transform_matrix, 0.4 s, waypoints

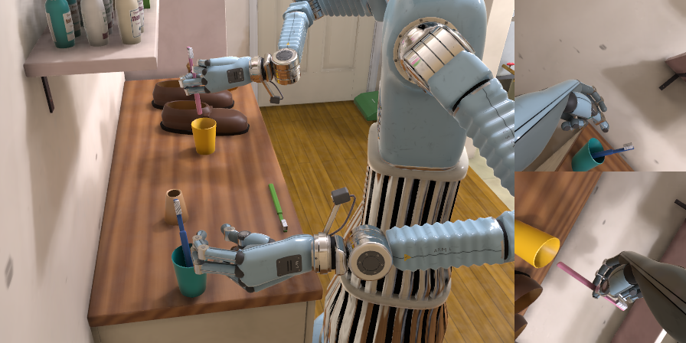R 565 -109 210, 70 -68 -19, 69 72 -2, 8, tips 17 77 126, 26 102 127, 7 102 127, -10 65 58, -22 63 51. L 359 465 191, 75 -65 -11, -66 -75 1, 28, tips 16 -67 126, 26 -111 127, 7 -111 128, -9 -63 71, -21 -60 62. Camera 171 1079 740, 16 -82 -55, -98 -19 0
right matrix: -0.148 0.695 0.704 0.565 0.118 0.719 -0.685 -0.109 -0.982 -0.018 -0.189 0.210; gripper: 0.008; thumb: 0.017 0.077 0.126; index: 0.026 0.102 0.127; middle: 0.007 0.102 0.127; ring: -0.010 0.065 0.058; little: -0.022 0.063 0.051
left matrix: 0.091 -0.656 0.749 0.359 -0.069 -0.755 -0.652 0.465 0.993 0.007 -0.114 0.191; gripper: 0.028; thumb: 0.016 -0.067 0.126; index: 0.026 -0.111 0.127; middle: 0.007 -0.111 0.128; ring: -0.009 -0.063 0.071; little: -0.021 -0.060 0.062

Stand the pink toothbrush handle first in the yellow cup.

right matrix: -0.149 0.695 0.703 0.565 0.120 0.718 -0.685 -0.108 -0.982 -0.018 -0.190 0.195; gripper: 0.000; thumb: 0.018 0.086 0.123; index: 0.025 0.096 0.125; middle: 0.006 0.097 0.125; little: -0.021 0.062 0.051
left matrix: 0.090 -0.656 0.749 0.359 -0.069 -0.755 -0.652 0.465 0.994 0.007 -0.114 0.191; ring: -0.010 -0.063 0.071; little: -0.020 -0.060 0.062
